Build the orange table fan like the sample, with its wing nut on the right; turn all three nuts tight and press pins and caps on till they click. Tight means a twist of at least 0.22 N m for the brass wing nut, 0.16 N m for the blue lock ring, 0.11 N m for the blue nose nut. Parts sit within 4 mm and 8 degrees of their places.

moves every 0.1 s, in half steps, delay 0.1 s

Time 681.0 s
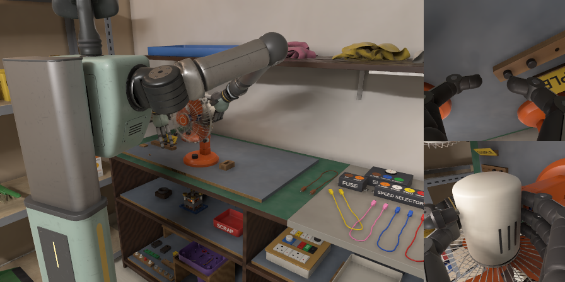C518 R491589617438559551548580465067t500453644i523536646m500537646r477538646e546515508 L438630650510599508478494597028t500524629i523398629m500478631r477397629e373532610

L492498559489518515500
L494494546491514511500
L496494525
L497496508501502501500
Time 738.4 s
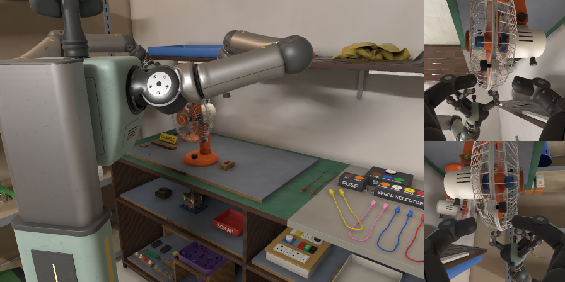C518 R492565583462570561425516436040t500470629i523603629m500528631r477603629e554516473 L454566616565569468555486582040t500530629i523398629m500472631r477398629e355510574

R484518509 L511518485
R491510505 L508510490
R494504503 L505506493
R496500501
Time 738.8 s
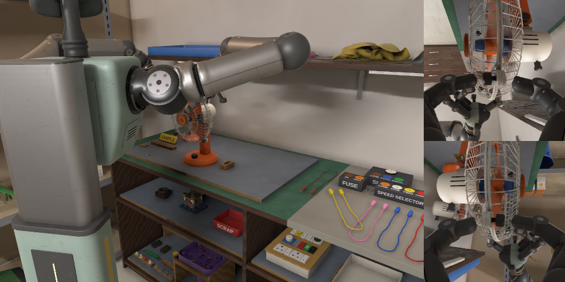C518 R489569585462569561426517435040t500470629i523603629m500528631r477603629e553515475 L456569614566568469554484582040t500530629i523398629m500472631r477398629e354512574

hold
hold
Rt500503500m500498500 Lt500496500m500502500
Rt500506500m500495500 Lt500493500m500505500
Rt500506500
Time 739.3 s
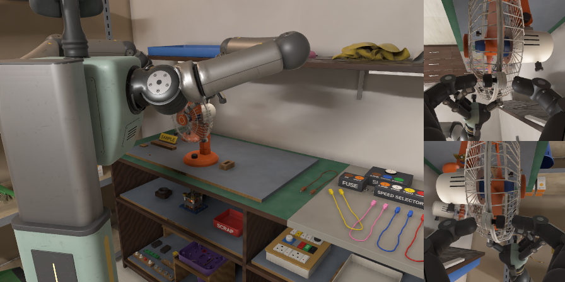C518 R489569586462569561426517435038t500471629i523603629m500527631r477603629e553515475 L457570614566568469555484582038t500529629i523398629m500473631r477398629e354512575

Rm500495500 Lm500505500
Rm500495500 Lm500505500
Rt500502500m500495500 Lm500505500
Rt500502500m500495500 Lt500498500m500505500
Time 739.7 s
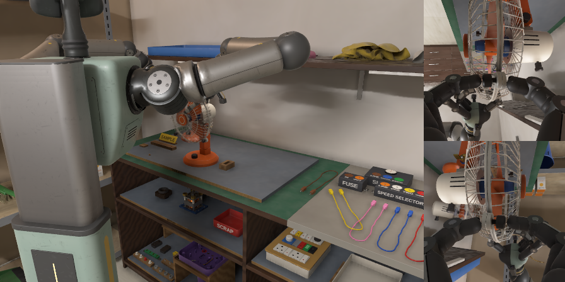C518 R489569586462569561426517435028t500476629i523603629m500522630r477603629e553515475 L457570614566568469555484582028t500523629i523398629m500478631r477398629e354512575

Rt500503500m500495500 Lt500497500m500501500
Rt500499500m500499500 Lt500501500m500501500
R499498499t500505497i500498502m500490495r500497502 Lt500495497i500502502m500511495r500501501
Rt500514492i500496504m500478486r500494505 Lt500487492i500505505m500524485r500504503
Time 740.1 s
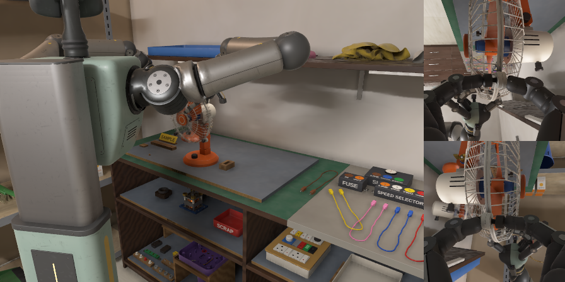C518 R489569586462569561426517435024t500477629i523602629m500518631r477602629e553515475 L457570614566568469555484582024t500523629i523398629m500481631r477398629e354512575

Rt500522486i500494505m500468474r500494505 Lt500478485i500506505m500533473r500506505
Rt500524484i500494505m500467471r500494505 Lt500477484i500506505m500534471r500506505
Rt500524484i500494505m500466471r500494505 Lt500476484i500506505m500535471r500506505
Rt500523486i500494505r500493505 Lt500477486i500506505m500533473r500506505
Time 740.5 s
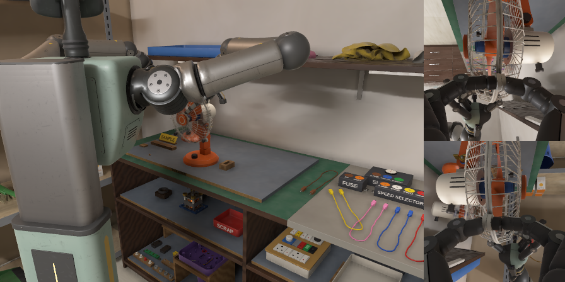C518 R489569586462569561426516435015t500481627i523597634m500514629r477596634e553514476 L458570614566568469555485582016t500519627i523404634m500486629r477403634e354512575

Rt500523486i500493505m500466472r500493504 Lt500477486i500507505r500507505
Rt500524485i500493505m500466471r500493504 Lt500476485m500534471r500506504
Rt500523484i500496503m500465470r500493504 Lt500476484m500535469
Ri500496503m500465469r500493504 Li500503502r500504502
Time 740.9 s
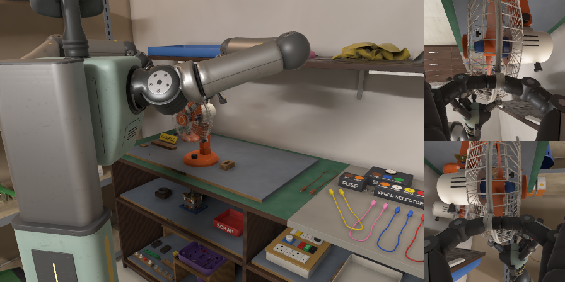C518 R489569586462569561426517435015t500482628i523590639m500514630r477588639e553515475 L457570614566568469555484582015t500518628i523411640m500485630r477411640e354512575

Rt500518488i500497501m500471478r500496502 Lt500482488m500529478
Rt500507497i500499500m500488494r500501499 Lt500493496i500501500m500512494r500499500
Rt500499500i500502498m500499500r500505497 Lt500501500i500499499m500501500
Ri500503498m500500501 Lm500500501
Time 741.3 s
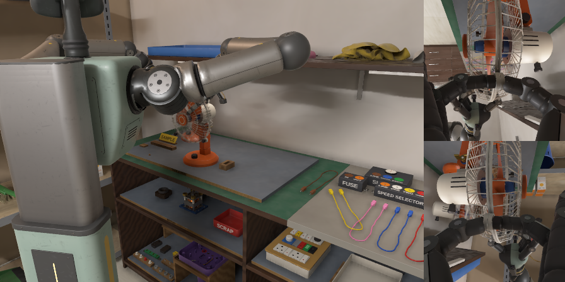C518 R489569586462569561426517435015t500482629i523584643m500515631r477584641e553515475 L457570614566568469554484582016t500518628i523413641m500485631r477412640e354512575

Rt500499499i500506496m500500499 Lt500501500m500500499
Rt500500499m500500499 Lt500500499m500500499
Rt500498499i500503498m500502499 Lt500502499m500498499
Rt500494499i500505497m500507499r500505497 Lt500506499i500495497m500493499r500496497
Rt500491500i500510493m500511499r500508495 Lt500509500i500491493m500489499r500494496
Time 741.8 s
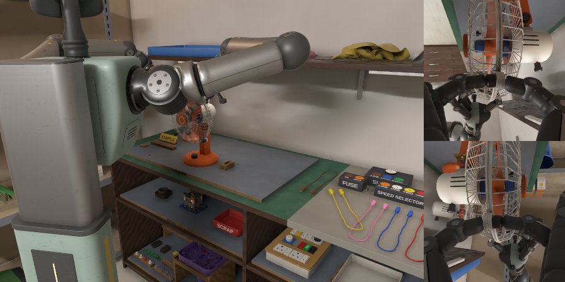C518 R489569586462569561426517435020t500479629i523585642m500517631r477588639e553515475 L457570614566568469555484582020t500521629i523412640m500483631r477411640e354512575

Rt500493500i500516488m500509499r500511492 Lt500507500i500489492m500492499r500494495
Rt500497501i500512490m500504500 Lt500503500m500496500r500493494
Rt500500501i500509493r500507495 Li500494495r500492494
Ri500507494 Lt500499501i500497497r500492494
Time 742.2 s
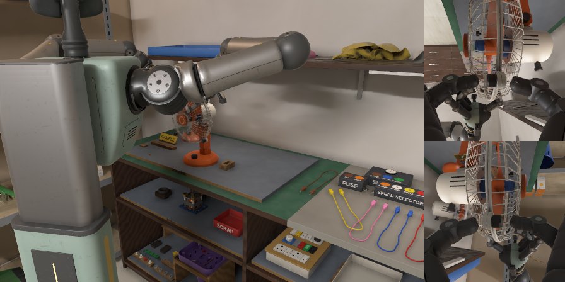C518 R489569586462569561426517435036t500472628i523596635m500526630r477598632e553515475 L457570614566568469555484582036t500528628i523400632m500474630r477404635e354512574

Ri500507494r500503498 Li500498498
Rt500501500i500504496 Li500496497
hold
Li500497497r500499499
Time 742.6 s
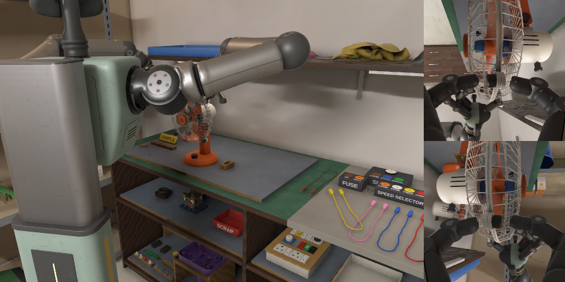C518 R489569586462569561426517435035t500473629i523602630m500525630r477602629e553515475 L457570614566568469555484582035t500527629i523399631m500474630r477399630e354512575

Li500499499
R500492492 L493494501r500498498
R505484485 L487486504
R512474475 L476476506
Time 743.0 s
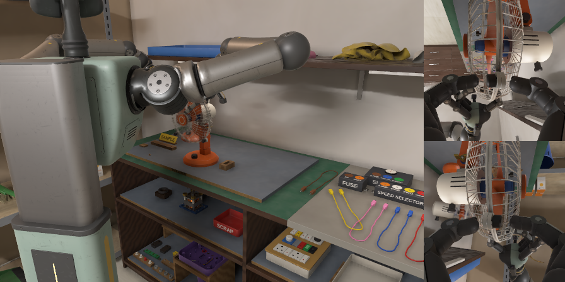C518 R489569585462569561426517435035t500473629i523602629m500525630r477603629e553515475 L457569614566568469555484582035t500527629i523397629m500474630r477399631e354512574

R521474464499498496500 L470470509
R532498458494492484500 L471472507
R542532454487486474500 L478478506
R552560453483482467500e501504501 L487488504
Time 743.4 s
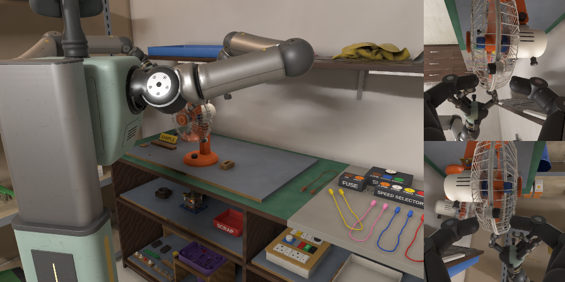C518 R496567577465574558430520432035t500473629i523602629m500525630r477603629e554519468 L451564616567568469554484582035t500527629i523397629m500474630r477399631e351509573

R556574452480478464500e499502511
R556578452478476464500
R555578450475474463500
R555576450476474465500
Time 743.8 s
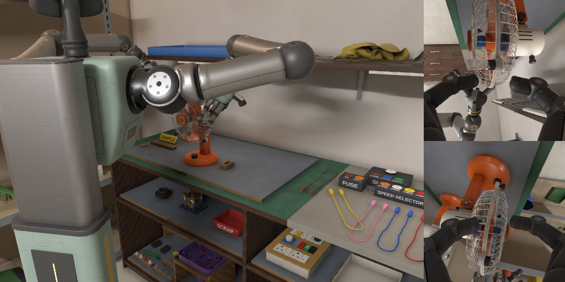C518 R507581568476587543446525420035t500473629i523602629m500525630r477603629e555520469 L450563617566568469555484582035t500527629i523397629m500474630r477399631e351508573

R555576450475474466500
R555578450473472468500
R553576451473474470500
R543560461477478478500
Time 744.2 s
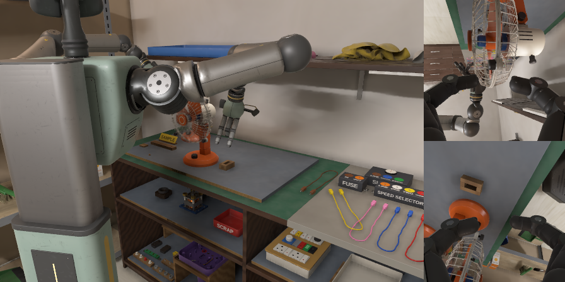C518 R521600556494598519472517405035t500473629i523602629m500525630r477603629e553514476 L450563617566568469554484582035t500527629i523397629m500474630r477399631e351508573

R530540473484484485500
R513520485492492491500
hold
hold
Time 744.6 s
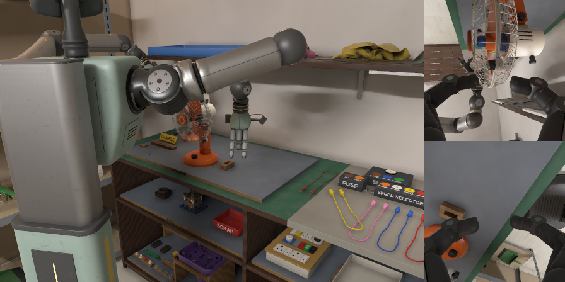C518 R527608551502600509483509402035t500473629i523602629m500525630r477603629e552513480 L450563617566568469555484582035t500527629i523397629m500474630r477399631e351508573

hold
R499496499
hold
B504498500
B513493500
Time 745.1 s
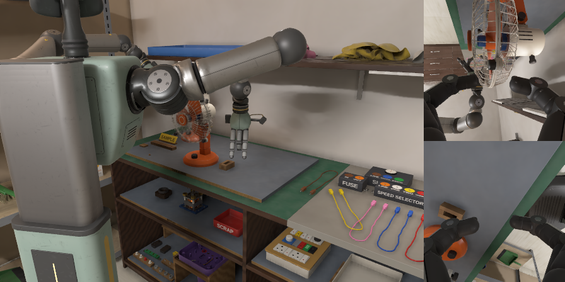C518 R527608551502600509483509402035t500473629i523602629m500525630r477603629e552512481 L450563617566568469555484582035t500527629i523397629m500474630r477399631e351508574

B524487501
B530484501
B527486501
B515492500
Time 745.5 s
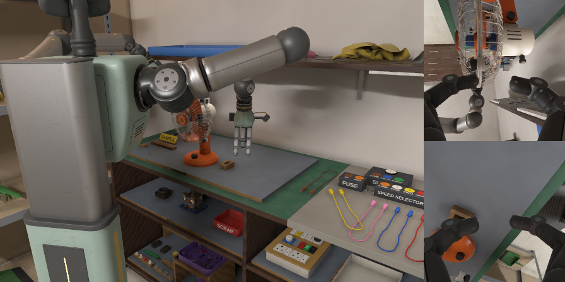C518 R534609561502600509483509402035t500473629i523603629m500525630r477603629e560512491 L457563627566568469554485583035t500527629i523397629m500474630r477399631e359508583

hold
hold
hold
hold
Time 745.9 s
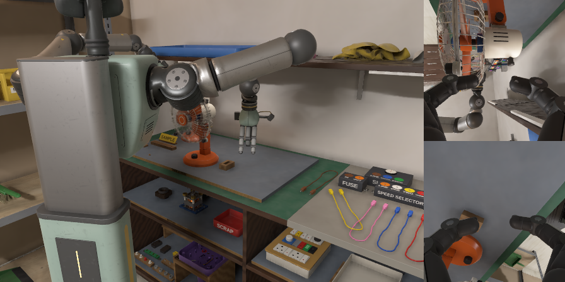C518 R535607561503600510483510402035t500473629i523603629m500525630r477603629e561512491 L458562627567568469554484582035t500527629i523397629m500474630r477399631e358508584

hold
hold
hold
hold
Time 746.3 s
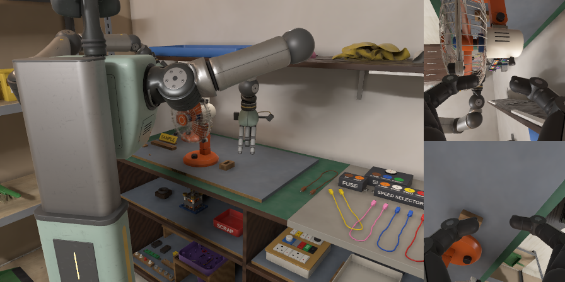C518 R536609563502600509483509402035t500473629i523603629m500525630r477603629e561512492 L459563628566568469554485582035t500527629i523397629m500474630r477399631e360508584

hold
R490498501507504505500t500499500m500501500 L488512492496500493500t500501500m500499500
R486500505514508512500t500497500m500503500 L479532489488500484500t500503500m500498500
R477502507520512519500 L465552483480500475500
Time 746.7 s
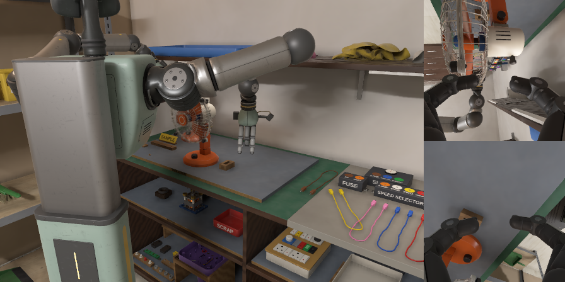C518 R535608562501599511482511402035t500473629i523603629m500525630r477603629e561513490 L458563627568567469554484583035t500527629i523397629m500474630r477399631e358509584

R467500511526514525500t500498500 L457564477474500469500m500498500
R463500510530516530500 L459576475473498465500
R463502510530516532500 L467584476473500465500
R466504510527516532500 L480594481473502468500
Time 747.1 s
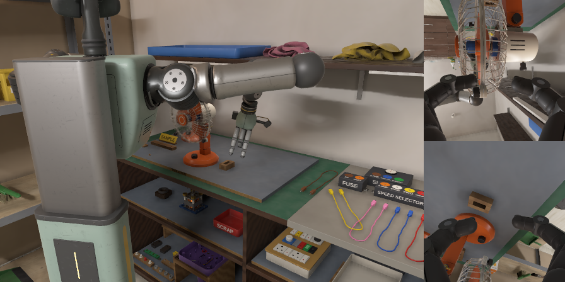C518 R529609565486595529469524408040t500471629i523603629m500528630r477603629e565532476 L451577623580545459550488586040t500529629i523397629m500472630r477399631e343529587

R467504511527514532500 L491604487473502468500
R465504513525514534500e469614442 L499612490473502468500
R464504511525514537500e460602444 L502612490474502469500
R463504510525512537500 L503590492480502475500
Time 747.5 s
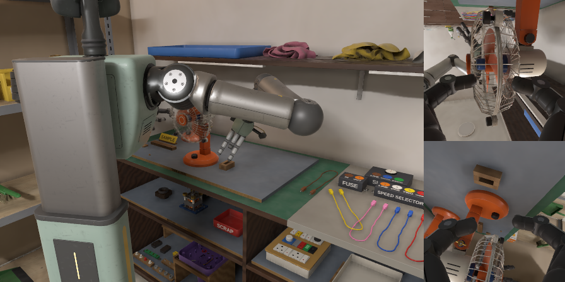C518 R521609569468581550452532418040t500471629i523603629m500528630r477603629e560560462 L449598620586516452549493587040t500530629i523397629m500472630r477399631e343556585

R463504510525510537500 L502566493487500482500
R463504512524510538500 L502532496493500490500
R463504512522508539500 L497508497497500497500
R463504512522508539500
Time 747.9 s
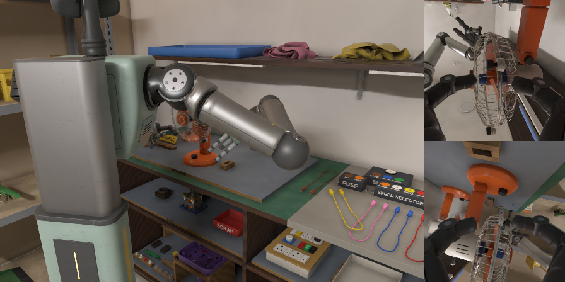C518 R513610572453559566437530428040t500471629i523603629m500528630r477603629e549579451 L449613619587498450550496587040t500530629i523397629m500472630r477399631e354571582

R463504512521506538500
R461506514521504541500 L499498499
R464506514521504541500
R461506514521502541500
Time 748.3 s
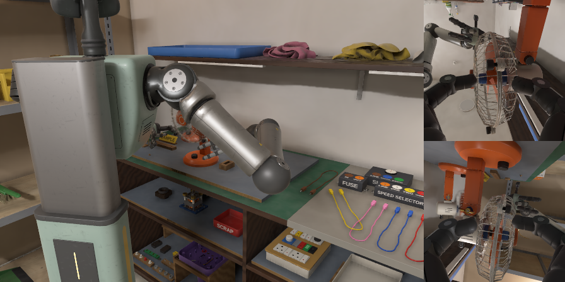C518 R505611576443532575427520435040t500471629i523603629m500528630r477603629e537593446 L449613619587498451549496587040t500530629i523397629m500472630r477399631e354571582

R463504512519500539500
R468502510516500532500
R478502506510500523500
R489500502
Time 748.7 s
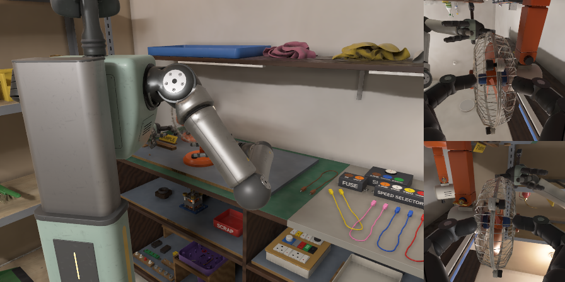C518 R497611579438503578422506438040t500471629i523603629m500528630r477603629e524605448 L449613619587498450549496587040t500530629i523397629m500472630r477399631e354571582

hold
hold
R499500499500500500500
hold
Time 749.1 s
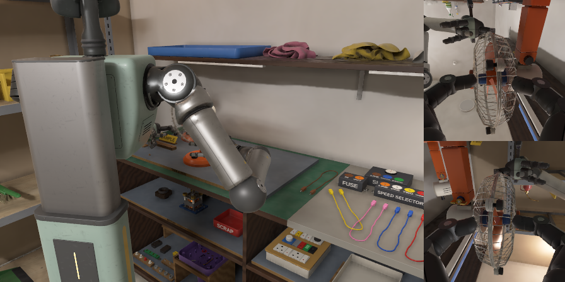C518 R496612579438500578422505438040t500471629i523603629m500528630r477603629e523605448 L449613619587498450549496587040t500530629i523397629m500472630r477399631e354571582

hold
hold
L500498497
hold
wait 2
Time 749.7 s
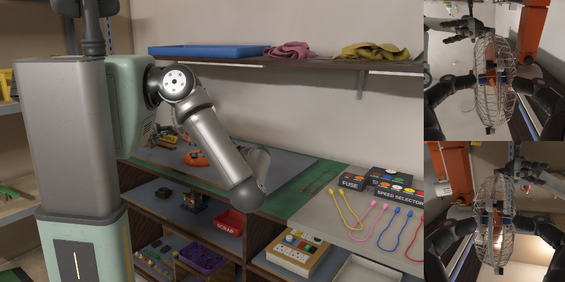C518 R496612580438500578422505438040t500471629i523603629m500528630r477603629e523605448 L449613619587498450549496587040t500530629i523397629m500472630r477399631e354571582

R493498504 L506498495
R485498513 L515498489
R478498523 L528496483
R475498526 L532496482500502500500
R478498523500502500500 L528496483
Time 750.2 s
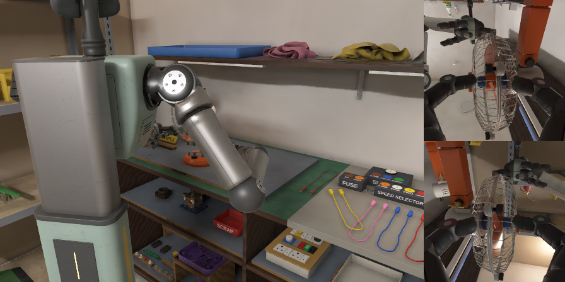C518 R494612582438500578422505438040t500471629i523603629m500528630r477603629e523607451 L453613617587498450549496587040t500530629i523397629m500472630r477399631e355572582

R484498518 L520498487
R488498511 L512498489
R491498505 L506498492
R494498503 L502498496
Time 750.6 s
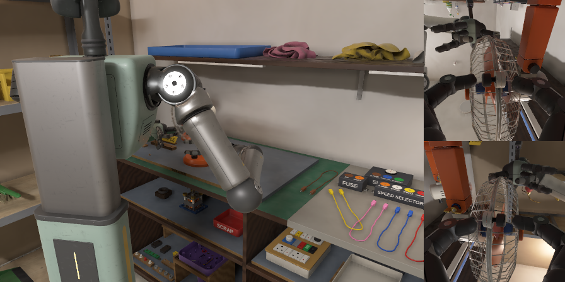C518 R490612587438500579421505438040t500471629i523603629m500528630r477603629e522609454 L458613615586498450550497586040t500530629i523397629m500472630r477399631e357572582

hold
hold
Rt500503500m500498500 Lt500497500m500502500r500498498
Rt500506500m500495500 Lt500493500m500505500
Lt500494500
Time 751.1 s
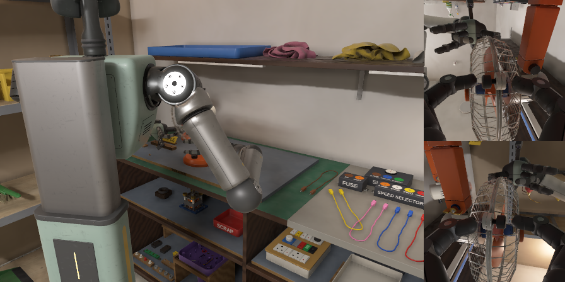C518 R490612587438500579421505438038t500471629i523603629m500528630r477603629e521609455 L458613614586498450550497586039t500529629i523397629m500473630r477399631e357572582

Rm500495500 Lm500505500
Rm500495500 Lm500505500
Rt500502500m500495500 Lt500498500m500505500
Rt500502500m500495500 Lt500498500m500505500
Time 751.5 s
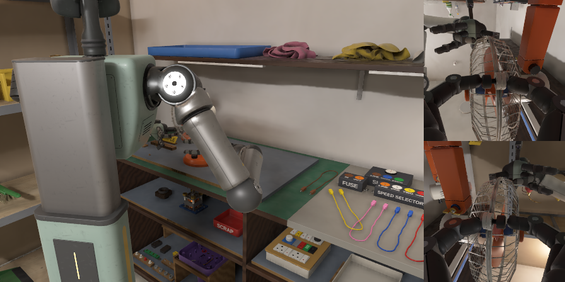C518 R490612587438500579421505438028t500476629i523603629m500522630r477603629e521609455 L458613614586498450550497586028t500524629i523397629m500478631r477400631e357572582

Rt500503500m500495500 Lt500497500m500499500
Rt500504500m500501500 Lt500496500m500499500
Rt500499499m500499499
Rt500505496i500497502m500489494r500499501 Lt500501499m500501499
Rt500513492i500495504m500475485r500496503 Lt500495497i500503502m500512495r500499499
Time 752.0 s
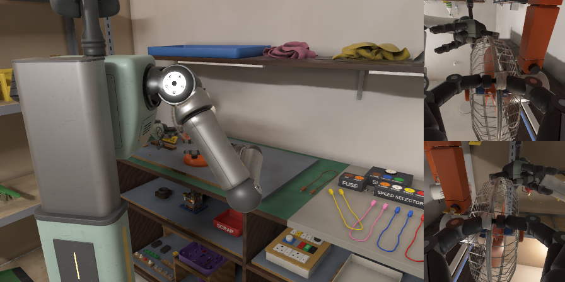C518 R490612587438500579421505438025t500478629i523602629m500520631r477603629e521609455 L458613614586498450550497586025t500521630i523397629m500478631r477400631e357572582

Rt500522486i500494505m500466474r500493506 Lt500487491i500506505m500525485r500502501
Rt500523485i500494505m500466472r500493506 Lt500478485i500506505m500534474r500504504
Rt500524484i500494505m500466472r500494505 Lt500477484i500506505m500534473r500506505
Rt500523485i500493505m500467473r500494505 Lt500476484i500506505m500533476r500505504
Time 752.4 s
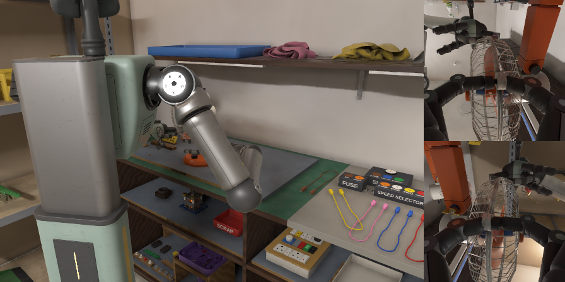C518 R489611588438500579421505438015t500481627i523597633m500514629r477597634e521609455 L458613614586498449550497586019t500520628i523402633m500483628r477403634e357572582

Rt500523485i500493504r500494504 Li500507505r500505504
Rt500524484i500493504m500466471r500495503 Lt500479486i500507504m500532475r500505503
Ri500493504r500497502 Li500507504
Ri500494503m500466470r500495503 Lt500479485i500507504m500533473r500502501
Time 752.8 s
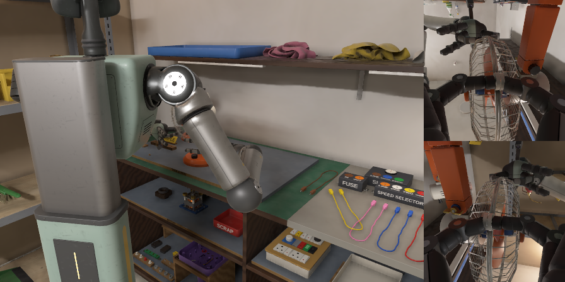C518 R490611588438500579421505438015t500482628i523589639m500514630r477590639e521609455 L459613614586498450550496586015t500517627i523409638m500485629r477409639e357572582

Ri500494503r500495503 Li500507504r500505503
Ri500495503r500496502 Li500507504r500506503
Rr500497502 Li500506503
Ri500497502r500497501 Li500505502r500504502
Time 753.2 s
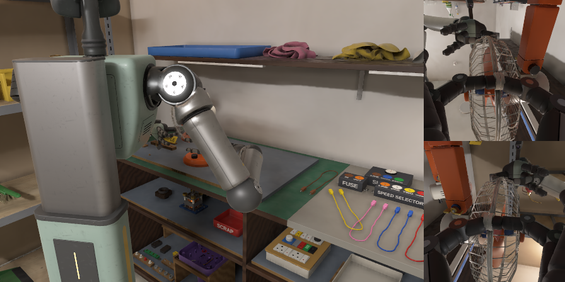C518 R490611588438500579421505439015t500482628i523582643m500514630r477585642e521609455 L459613614586498450550496586014t500517628i523418643m500485629r477415642e357572582

Ri500496502r500497501 L493498498r500505502
hold
Rm500466469r500497501
Rr500496502
hold
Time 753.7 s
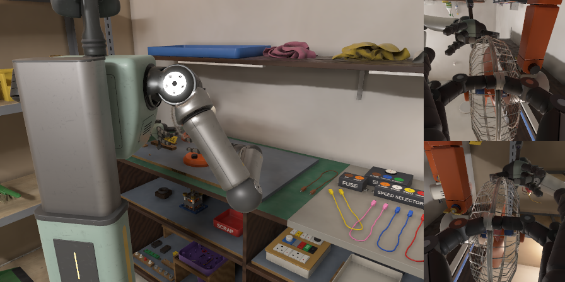C518 R490612588438500579421505439015t500482628i523578645m500514630r477580644e521609455 L459613614586498450550496586014t500517628i523422645m500485630r477421644e357572582

hold
Rt500513493m500479487r500500499 Lt500488493m500520488
Rt500501500m500499500r500502499 Lt500500499m500501500
Rt500499500 Lt500501500m500500501
Rm500500499
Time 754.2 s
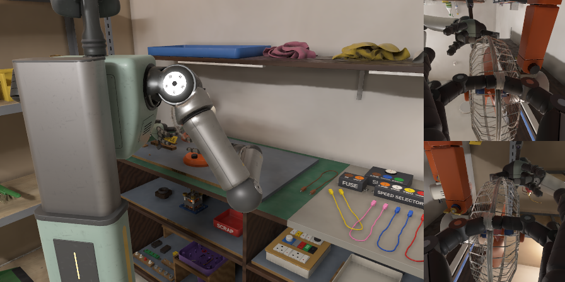C518 R490612588438500579421505439016t500481629i523578645m500515631r477578645e521609455 L458613615586498450550496586016t500518628i523422645m500485630r477421644e357572582

Rt500500499m500500499 Lt500500499m500500499
Rt500500499m500501500 Lt500500499m500499499
Rt500496499i500502499m500505500r500501499 Lt500503499i500498499m500496499r500498499
Rt500492500i500512494m500510500r500512493 Lt500508500i500488494m500491499r500488494
Rt500490500i500514492r500516491 Lt500509500i500483491m500492500r500486492
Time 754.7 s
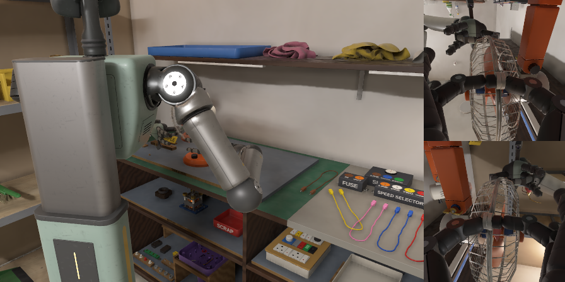C518 R490612587438500579421505438023t500478629i523578645m500518631r477580644e521609455 L458613614586498450550497586022t500521628i523422645m500481630r477421644e357572582

Rt500494500i500514492m500506500r500516490 Lt500506500i500486492r500486492
Rt500499500i500513491m500502500r500512491 L499498499t500502501i500487491m500498501r500487491
Ri500510492 Li500491492r500489492
Ri500509493r500506495 Lt500499501i500492493r500493494
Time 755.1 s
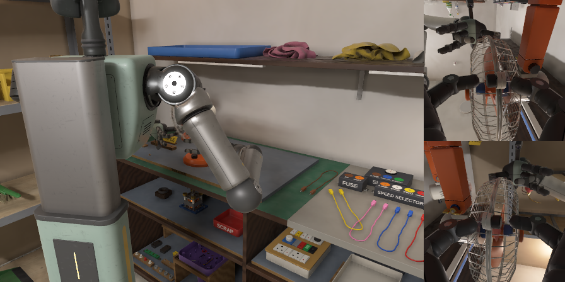C518 R490612587438500579421505438037t500471628i523593636m500525631r477596635e521609455 L458613615586498450550497586036t500528628i523406636m500475630r477405635e357572582

hold
Rt500501501r500506495 Lr500498498
Lr500497497
hold
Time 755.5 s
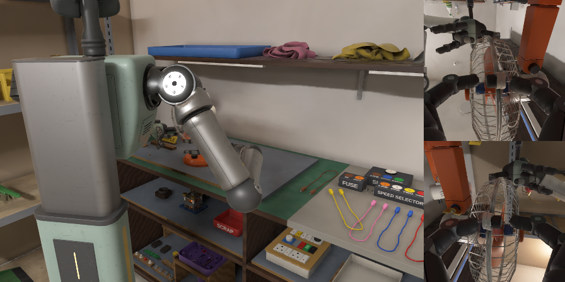C518 R490612587438500579421505438035t500473629i523602629m500525631r477601631e521609455 L458613615586498450550497586035t500527629i523398630m500475631r477400632e357572582

R500498494 L494498500
R506498489 L487498504i500499500r500496496
R514498479 L477498510
R521498467 L464498517r500497498
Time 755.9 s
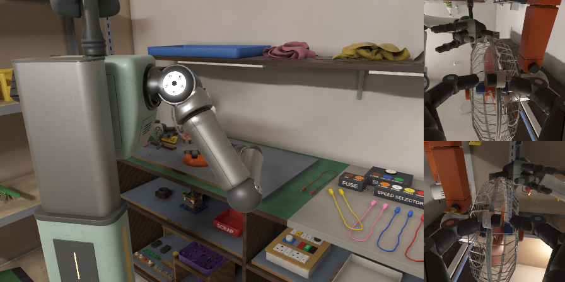C518 R491612586438500579421505438035t500473629i523602629m500525631r477603629e522608453 L457613615586498450550497586035t500527629i523397629m500475631r477400631e356572582

R528496453 L451496520
R529494443 L438494518r500497497
R527492435 L430492515r500499499
R523488427 L424490512
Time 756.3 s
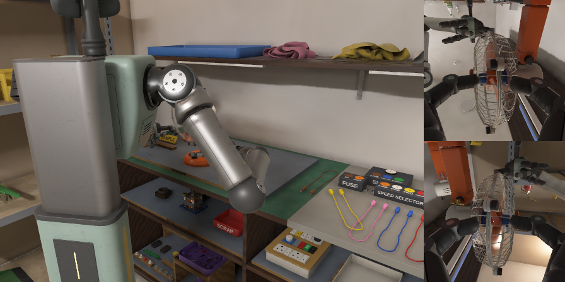C518 R497611576438500579421505438035t500473629i523602629m500525631r477603629e522603442 L446612620586499450550497586035t500527629i523397629m500475631r477398629e351570582

R517488436e488476451 L435488508
R512492451 L449490506
R508494471 L467494503
hold
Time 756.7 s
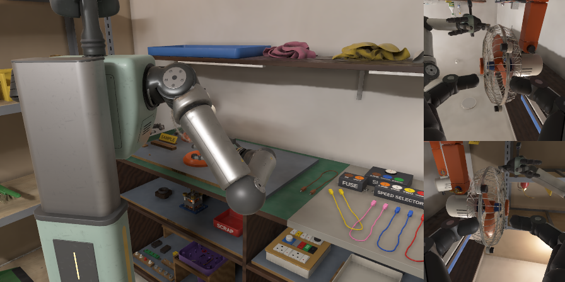C518 R500610564438500579421505438035t500473629i523602629m500525631r477603629e520599434 L434611622586498450550496586035t500527629i523397629m500475631r477398629e346568582

hold
hold
hold
hold
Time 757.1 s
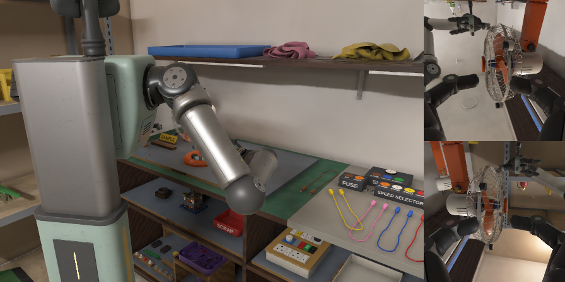C518 R501609563438500579421505438035t500473629i523602629m500525631r477603629e520598433 L432611622586498450550497586035t500527629i523397629m500475631r477398629e345568582

hold
hold
hold
hold
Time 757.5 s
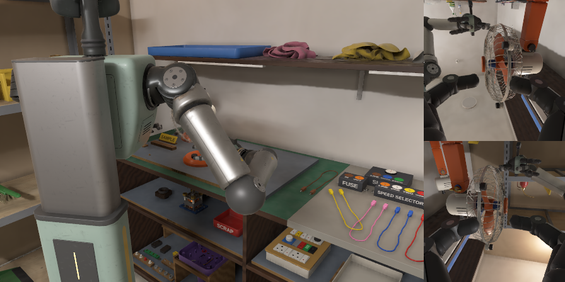C518 R501609563438500579421505438035t500473629i523602629m500525631r477603629e520598433 L432611622586498450550497586035t500527629i523397629m500475631r477398629e345568582

hold
hold
hold
hold
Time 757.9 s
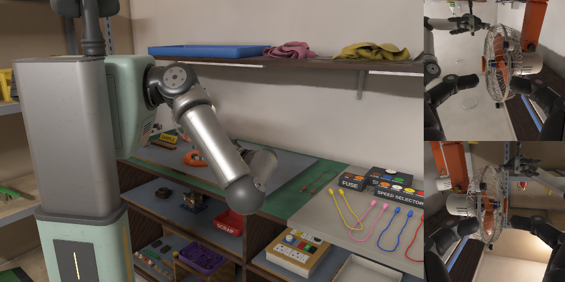C518 R501609563438500579421505438035t500473629i523602629m500525631r477603629e520598433 L432611622586498450550497586035t500527629i523397629m500475631r477398629e345568582

done
